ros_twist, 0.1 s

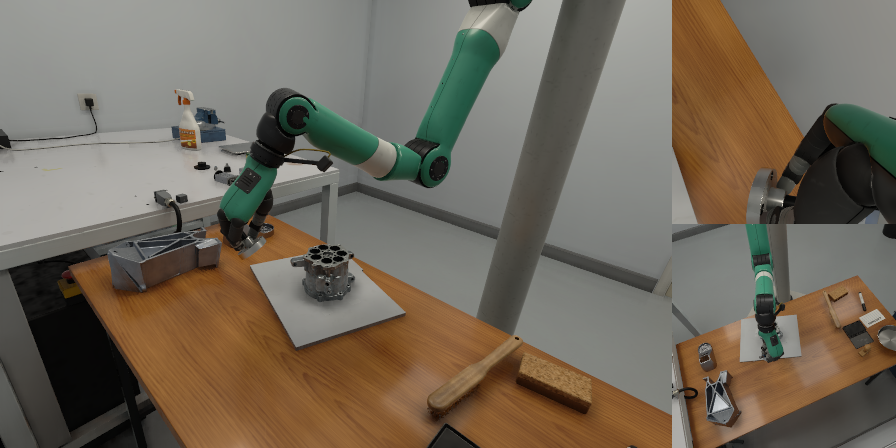R 606 255 897, 15 -42 -89, 57 78 -27, 7, tips 22 38 153, 24 75 154, 9 56 79. Camera 456 900 1224, -5 -91 -41, -100 3 6

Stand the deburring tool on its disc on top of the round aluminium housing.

twist: {linear: {x: -0.165, y: -0.070, z: 0.010}, angular: {x: -0.15, y: -0.67, z: 0.27}}
gripper: {position: 0.000}
thumb: {thumb_x: 0.000, thumb_y: 0.000, thumb_z: 0.000}
index: {index_x: 0.000, index_y: 0.000, index_z: 0.000}
middle: {middle_x: 0.000, middle_y: 0.000, middle_z: 0.000}
